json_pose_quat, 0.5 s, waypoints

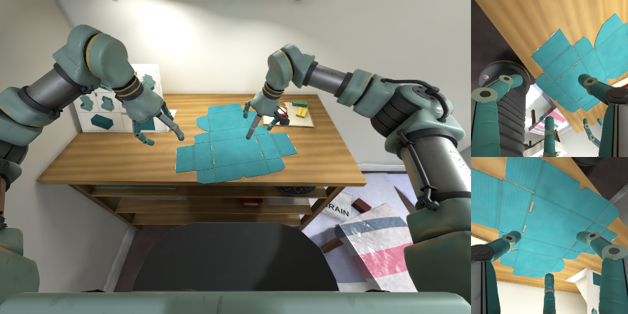R 594 -72 159, 15 23 -96, -11 97 22, 99, tips 0 -59 147, 49 28 147, -49 28 147. L 500 214 214, 16 -19 -97, 99 3 16, 98, tips 0 59 147, 49 -28 147, -49 -28 147. Base. Head 0 50. Camera 104 1 567, 64 0 -77, 0 -100 0
{"right": {"position": [0.594, -0.072, 0.159], "rotation": [0.080, -0.046, 0.989, 0.114], "gripper": 0.099, "thumb": [0.000, -0.059, 0.147], "index": [0.049, 0.028, 0.147], "middle": [-0.049, 0.028, 0.147]}, "left": {"position": [0.500, 0.214, 0.214], "rotation": [0.126, 0.697, 0.706, -0.014], "gripper": 0.098, "thumb": [0.000, 0.059, 0.147], "index": [0.049, -0.028, 0.147], "middle": [-0.049, -0.028, 0.147]}, "base": [0.000, 0.000, 0.000], "head": [-0.001, 0.871]}

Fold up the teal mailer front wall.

{"right": {"position": [0.651, -0.103, 0.120], "rotation": [0.124, -0.068, 0.975, 0.173], "gripper": 0.100, "index": [0.051, 0.030, 0.147], "middle": [-0.051, 0.029, 0.147]}, "left": {"position": [0.574, 0.187, 0.151], "rotation": [0.168, 0.350, 0.916, -0.100], "gripper": 0.100, "thumb": [0.000, 0.058, 0.147], "index": [0.050, -0.029, 0.147], "middle": [-0.050, -0.029, 0.147]}}
